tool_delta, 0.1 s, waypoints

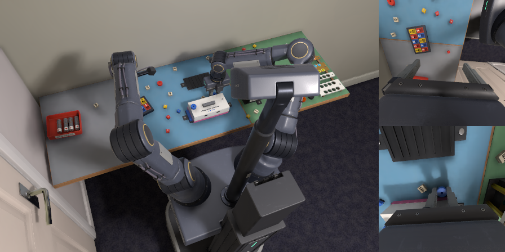R 160 1180 883, 0 100 0, 94 0 34, 23. L -177 972 678, 0 100 0, 35 0 -94, 110. Base. Camera 1202, 3 86 51, 100 -4 0

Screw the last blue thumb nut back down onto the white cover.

R500500460499500499487 L500500499500500500500 B500500500
